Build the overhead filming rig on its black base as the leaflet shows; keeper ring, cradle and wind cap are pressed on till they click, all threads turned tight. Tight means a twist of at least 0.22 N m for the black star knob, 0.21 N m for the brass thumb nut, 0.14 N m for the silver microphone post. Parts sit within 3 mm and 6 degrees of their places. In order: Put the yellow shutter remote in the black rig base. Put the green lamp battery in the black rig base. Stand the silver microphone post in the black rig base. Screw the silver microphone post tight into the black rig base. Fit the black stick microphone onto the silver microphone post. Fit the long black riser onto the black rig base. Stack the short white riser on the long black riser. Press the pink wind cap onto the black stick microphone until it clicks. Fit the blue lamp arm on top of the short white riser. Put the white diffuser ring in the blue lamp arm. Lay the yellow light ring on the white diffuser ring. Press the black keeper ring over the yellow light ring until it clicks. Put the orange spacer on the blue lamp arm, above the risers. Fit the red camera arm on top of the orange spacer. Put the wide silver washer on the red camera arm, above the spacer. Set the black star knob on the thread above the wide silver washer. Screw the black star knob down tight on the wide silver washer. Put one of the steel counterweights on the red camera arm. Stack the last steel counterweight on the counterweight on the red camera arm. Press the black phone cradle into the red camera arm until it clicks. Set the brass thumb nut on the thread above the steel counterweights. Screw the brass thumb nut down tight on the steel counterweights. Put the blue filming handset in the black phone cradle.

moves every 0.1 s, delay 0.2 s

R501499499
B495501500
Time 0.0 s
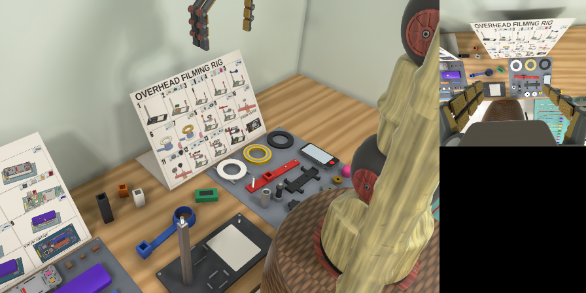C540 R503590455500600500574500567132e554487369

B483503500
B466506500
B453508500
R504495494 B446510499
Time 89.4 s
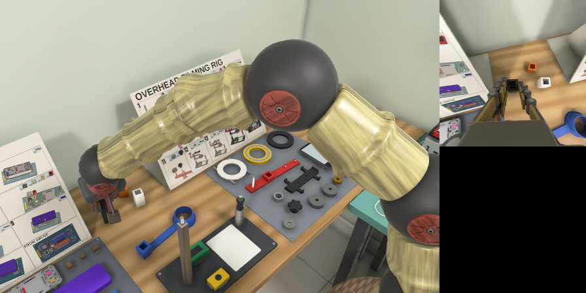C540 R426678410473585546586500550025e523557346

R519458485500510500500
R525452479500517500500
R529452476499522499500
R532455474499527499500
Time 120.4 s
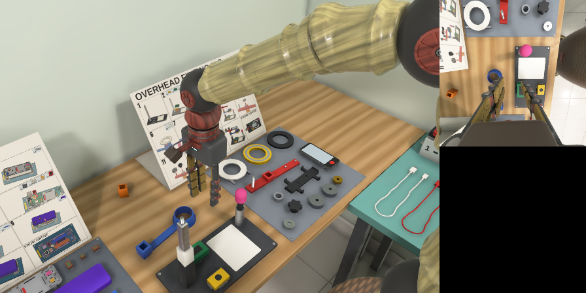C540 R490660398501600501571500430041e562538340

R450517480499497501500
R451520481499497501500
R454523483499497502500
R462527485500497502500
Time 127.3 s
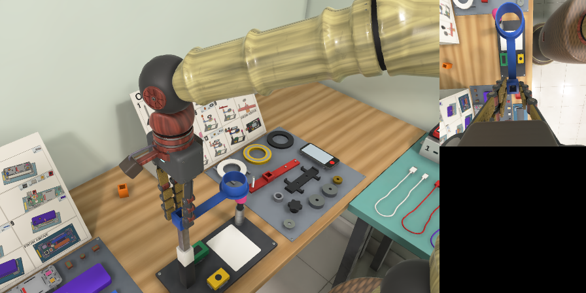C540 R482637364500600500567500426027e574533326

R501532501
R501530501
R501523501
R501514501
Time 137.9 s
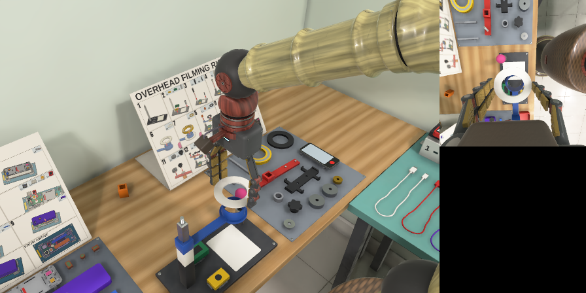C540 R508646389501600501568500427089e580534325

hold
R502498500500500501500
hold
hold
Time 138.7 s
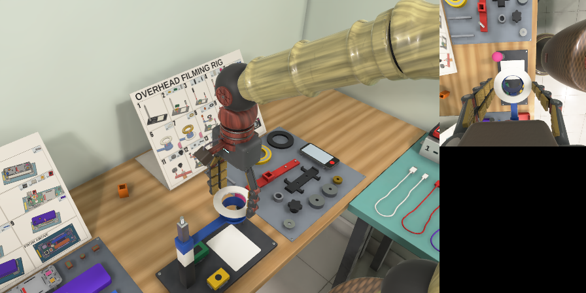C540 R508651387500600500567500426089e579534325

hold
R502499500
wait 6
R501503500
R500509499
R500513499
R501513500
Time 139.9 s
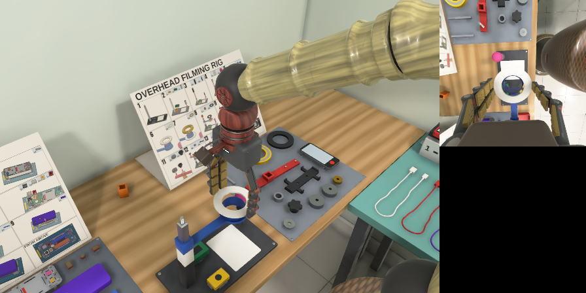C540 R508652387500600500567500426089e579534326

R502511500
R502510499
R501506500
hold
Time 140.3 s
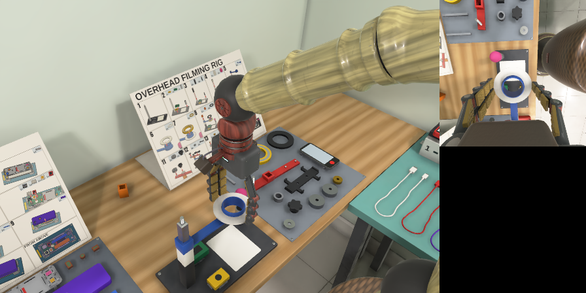C540 R508657387500600500567500426089e576535328

R501499500
hold
hold
R501499500500500500513
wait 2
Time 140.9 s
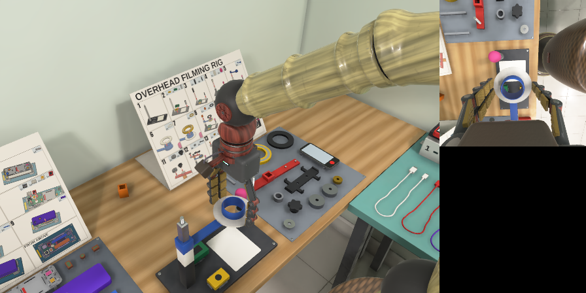C540 R508659387500600500567500426089e576535328

hold
hold
hold
hold
hold
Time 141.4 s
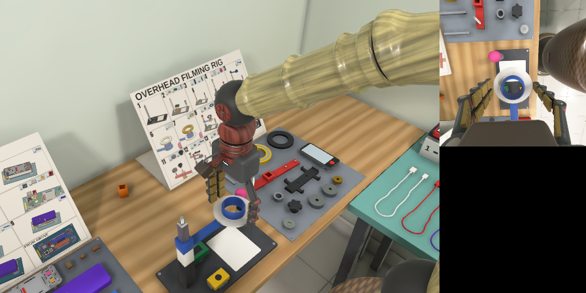C540 R508659387500600500567500426101e576535328

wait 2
R502489501
R502479504500499500500
R505475516500497500500
R509480529500494500500
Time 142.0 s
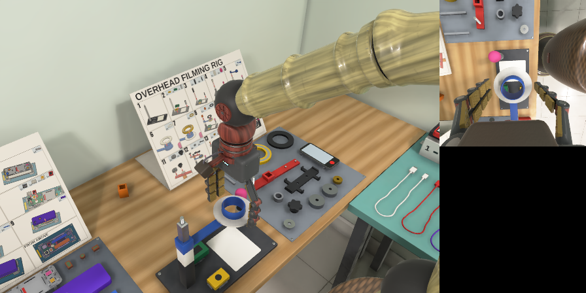C540 R508658387500600500567500426102e576535328

R513490543500490500500
R514497550500486500500
R515505552500483499500
R514507551501481499500
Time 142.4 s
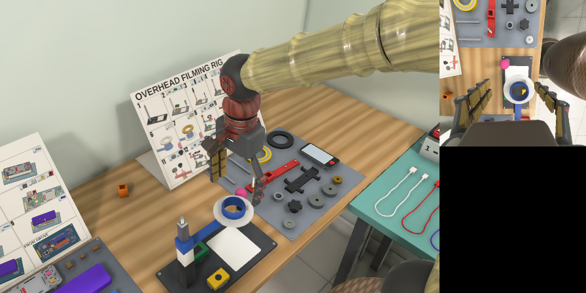C540 R511650397499600500573500432102e576534329

R514510549501480500500
R514511548502479500500
R514513548502479500500
R514514548501479500500
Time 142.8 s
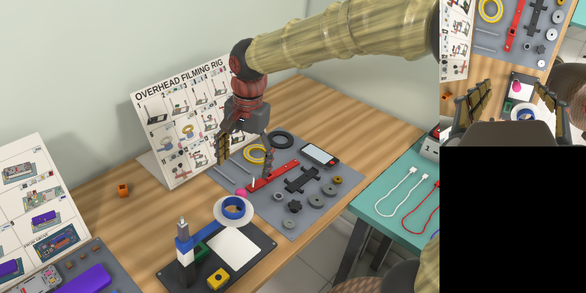C540 R516653418500600499588500452102e569536341

R514515548501480500500
R513516548501480500500
R513517547502480500500
R513518546502480499500
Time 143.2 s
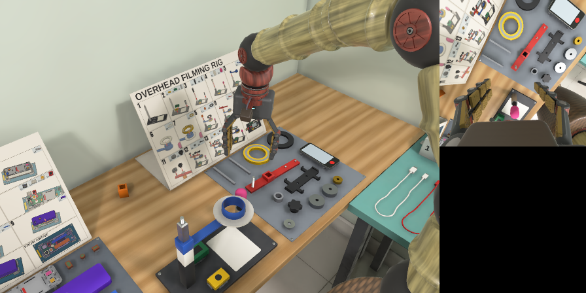C540 R520658435499600498597500476102e565541355

R513519545502480499500
R512521545501480500500
R512525545501482500500
R511529544501484500500
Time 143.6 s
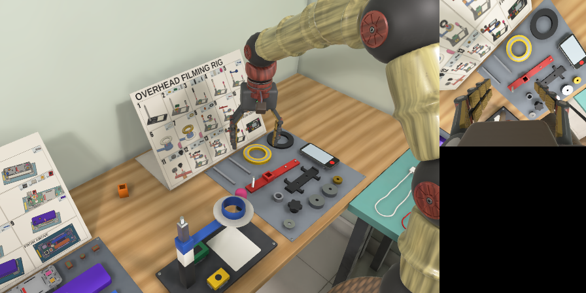C540 R526666456500600499600500506102e562547371

R509533537502489500500
R507535527502494500500
R504530514
R501521504
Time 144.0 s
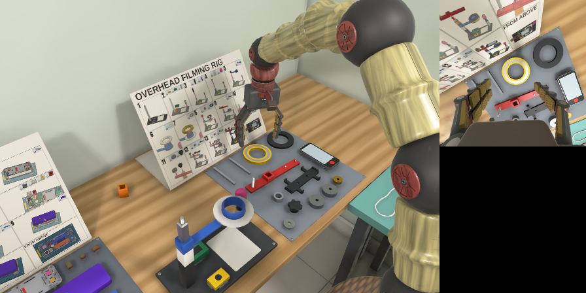C540 R530678473500600498596501528102e560557387

R499510499
hold
hold
hold
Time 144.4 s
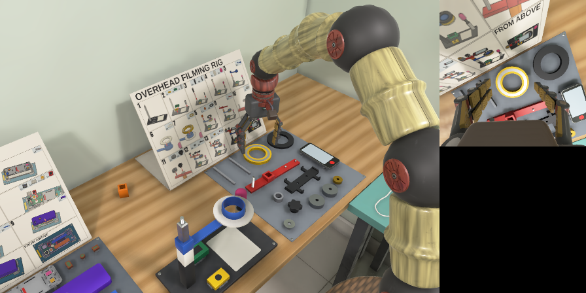C540 R532687477500600499596500530102e560563392

hold
hold
hold
R499498497
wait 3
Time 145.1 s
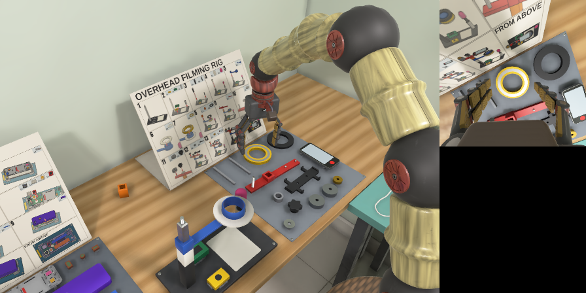C540 R531688477500600500596500530102e559562392

R500506498
R500514498
R500518497
R499513499
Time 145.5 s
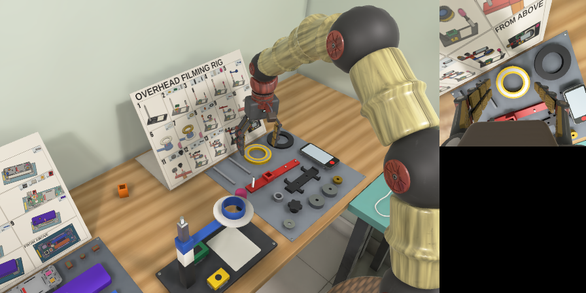C540 R531690477500600500596500530102e559563392

R500506499
hold
hold
hold
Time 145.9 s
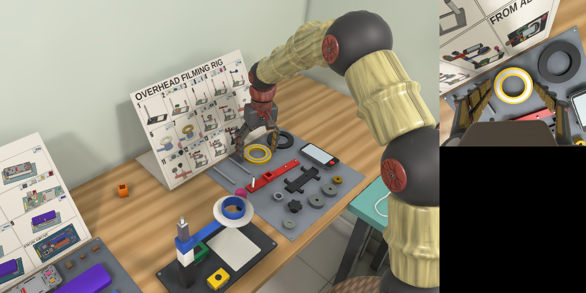C540 R531695477500600500596500530102e559565394

hold
R499498499500499500480
hold
R500498498500500500500
hold
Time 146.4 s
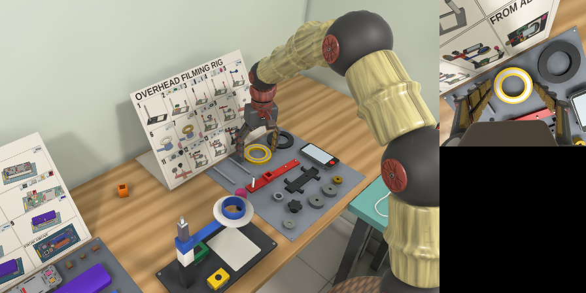C540 R531695477500600500595500530102e559565394

hold
hold
hold
hold
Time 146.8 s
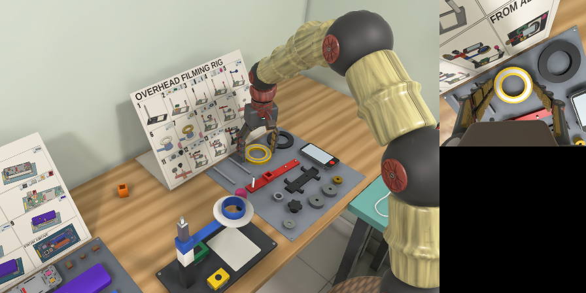C540 R531695476500600500595500530095e559565394

hold
hold
R500499499500500500490
hold
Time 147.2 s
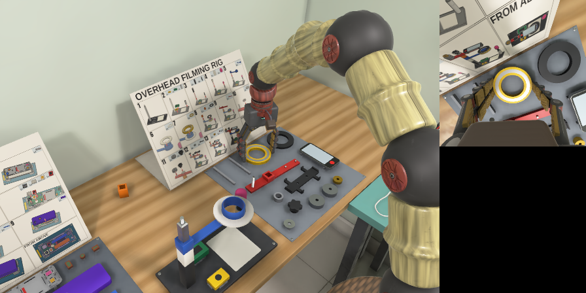C540 R531695476500600500595500530090e559565394

hold
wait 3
R500489498
R499479495
R496465486501503500500
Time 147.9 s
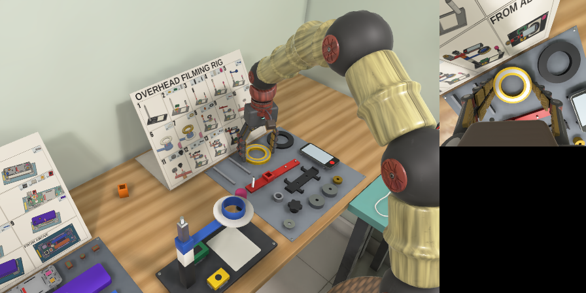C540 R531695476500600500595500530090e559565394

R494460474500507500500
R491458464500512500500
R490461457499516500500
R489465454499518500500
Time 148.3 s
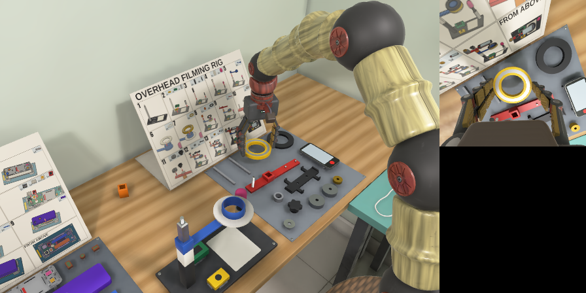C540 R530686473500600500596500527090e560558386

R489467453499520500500
R488469453499521500500
R488470453498521500500
R488471452498521500500
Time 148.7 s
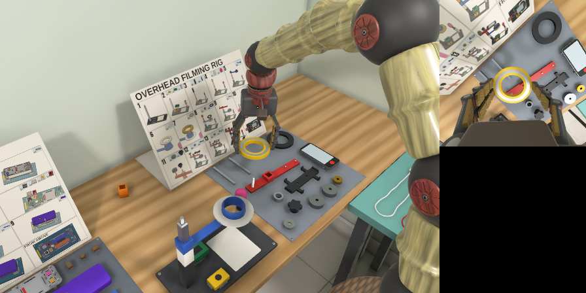C540 R526670454500600501600500502090e562547370

R488472451499521500500
R489473450499521500500
R489474450499521501500
R488476450498521501500
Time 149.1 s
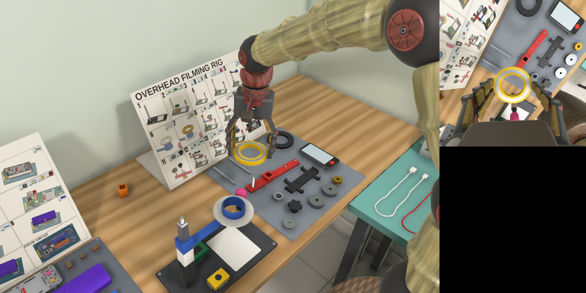C540 R521660438500600501597500477090e565540353

R488477449498521500500
R488479448498520500500
R488480448499520500500
R488483447499517501500
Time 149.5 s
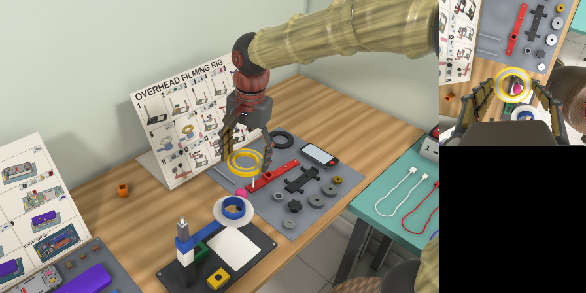C540 R516649416500600501585500447090e571535338

R487488448499513501500
R490500456498507501500
R493512469498503500500
R497519484498501500500
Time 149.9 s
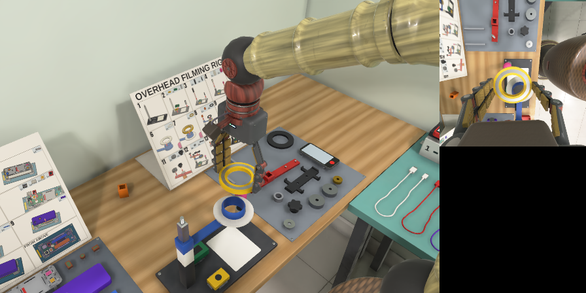C540 R510643395500600502570501428090e579534325

R499518495
R501510499
hold
hold
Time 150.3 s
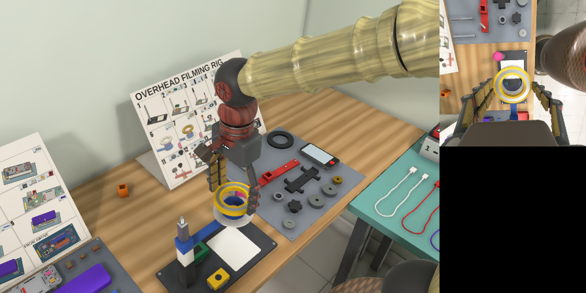C540 R508648387500600500568500427090e579534325

hold
hold
R502499501
R502499502
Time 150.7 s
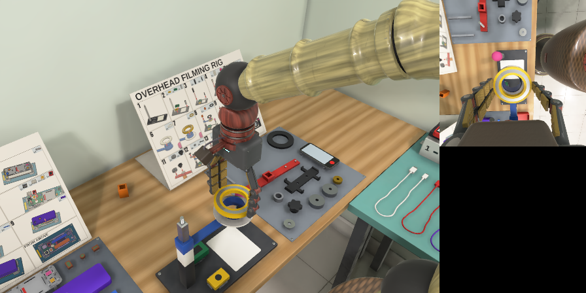C540 R508650387500600500568500426090e579534325

hold
hold
hold
hold
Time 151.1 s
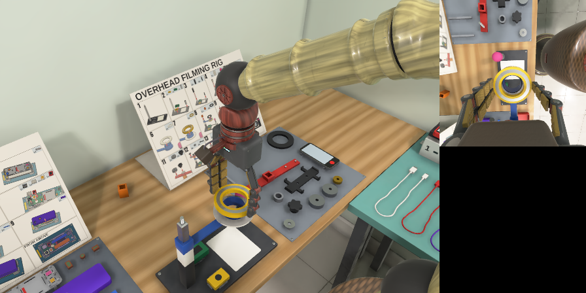C540 R508650387500600500568500426090e579534325

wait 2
R501503499
R501508498
R501511499
R501510500
R502510500
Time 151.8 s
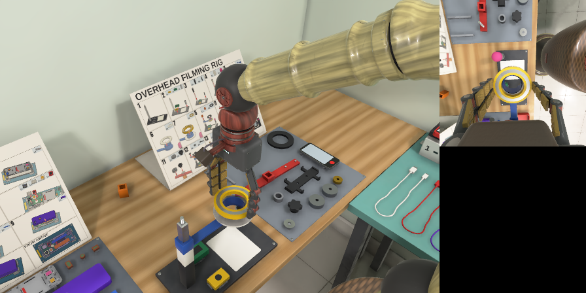C540 R508651387500600500568500426090e579534326

R502509499
R502505500
hold
hold
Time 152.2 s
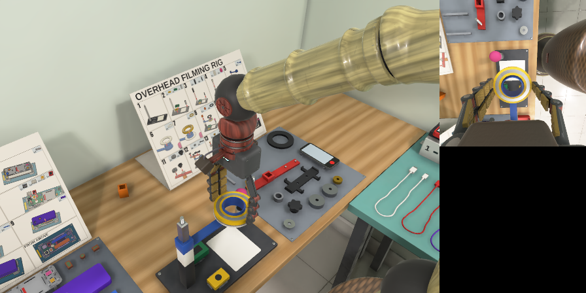C540 R508657387500600500568500426090e577535327

R501499500500500500512
hold
hold
hold
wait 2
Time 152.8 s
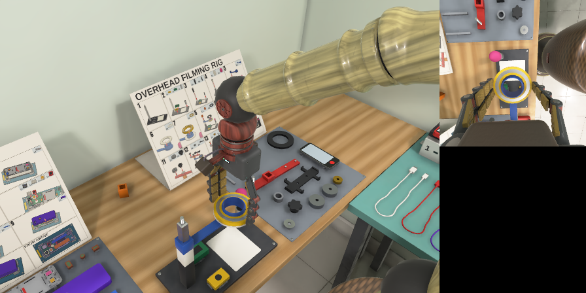C540 R508657387500600500568500427090e577535327

hold
hold
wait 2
R502489500
R503479503
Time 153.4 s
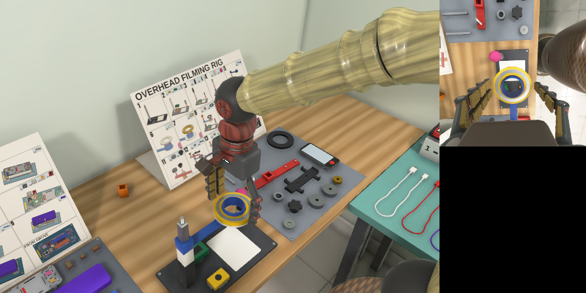C540 R508657387500600500568500426102e577535327

R507474515500501500500
R513479528500503500500
R518488543500505500500
R522496551500507500500
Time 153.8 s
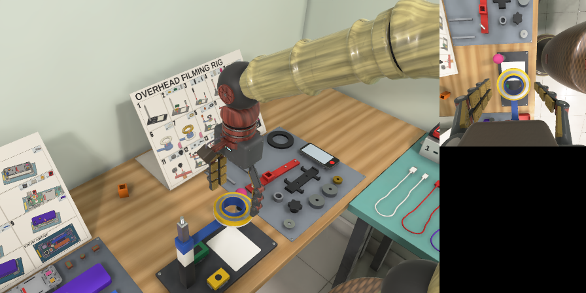C540 R509651389500600500568500426102e579534326

R524503555500510499500
R524506555501512499500
R524508555501513499500
R524510555501514500500
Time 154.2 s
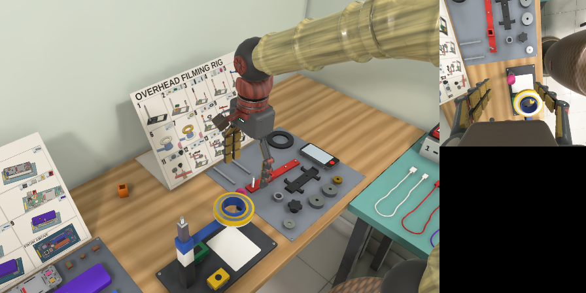C540 R518649410500600499558499419102e575535333

R524512555501514500500
R523513555502513499500
R523514554502513499500
R522515554502514499500
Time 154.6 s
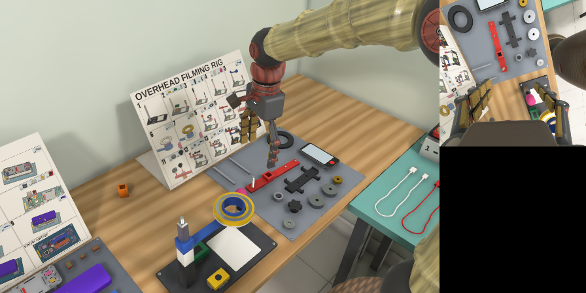C540 R526653430499600498544499410102e570537347

R523516553501514500500
R522516553501513500500
R522517553502513500500
R521519553502513499500
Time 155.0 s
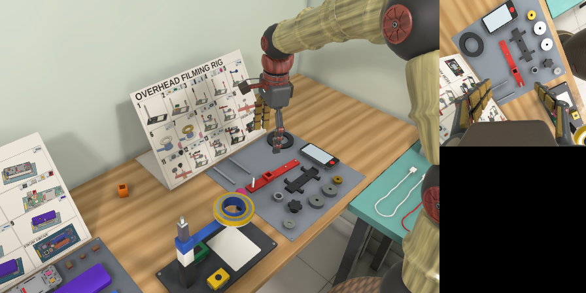C540 R536660454499600498524499403102e567543364

R521521552502513499500
R521522551501513500500
R520524549501511500500
R519527547502509500500
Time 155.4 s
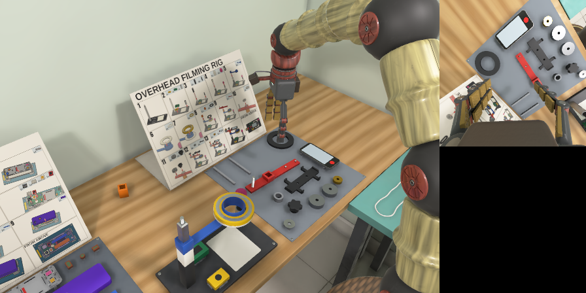C540 R544669475500600499507499400102e567552381

R516532539502505499500
R512533530502503499500
R506529517
R502521506
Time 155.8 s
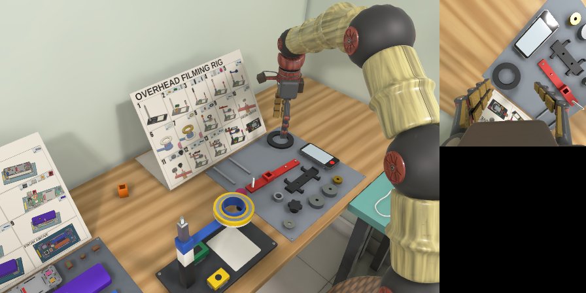C540 R552680493500600498496498400102e569564398

R499510499
R499502498
hold
hold
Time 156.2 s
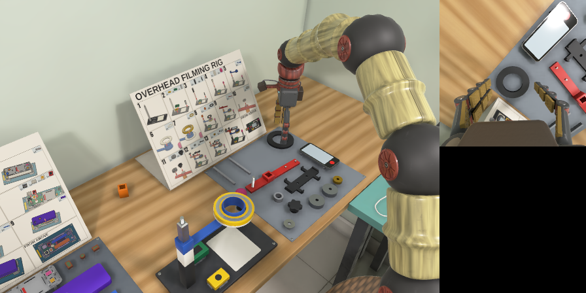C540 R553688496500600500495500400102e569570403

hold
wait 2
R499498498
R499497497
hold
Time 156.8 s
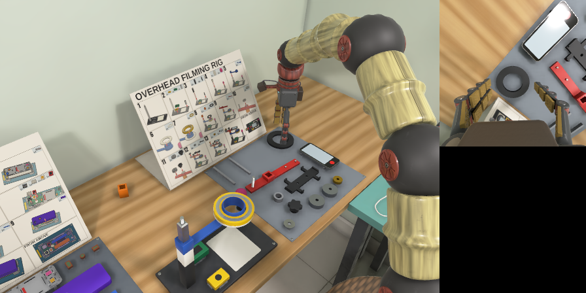C540 R553688496500600500495500400102e569570403

hold
R500499499
hold
R500500499
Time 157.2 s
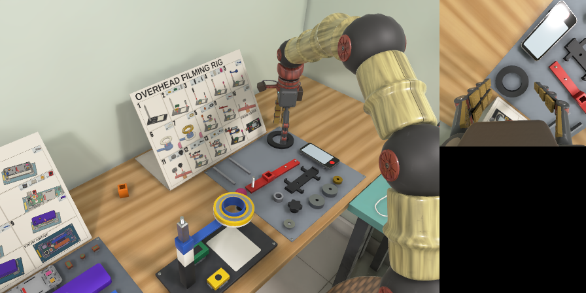C540 R553688496500600500495500400102e568570403

R500505499
R500512499
R500516500
R500513500
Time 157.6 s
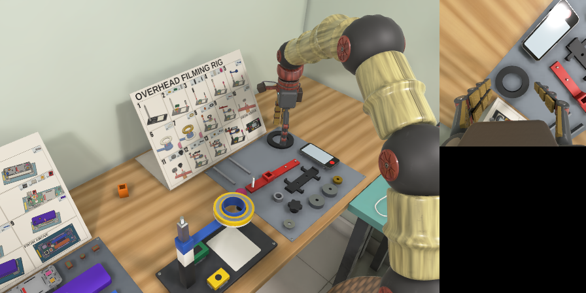C540 R553690496500600500495500400102e568570403

R500507499
hold
hold
hold
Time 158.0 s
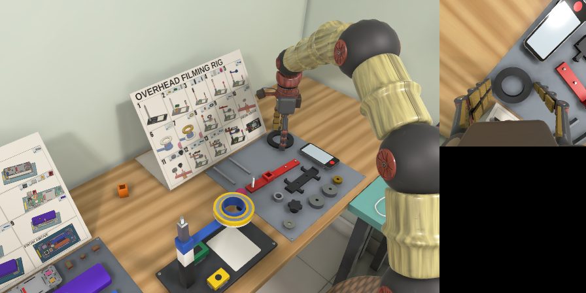C540 R553695496500600500495500400102e568573405

R500498499500500501480
hold
hold
hold
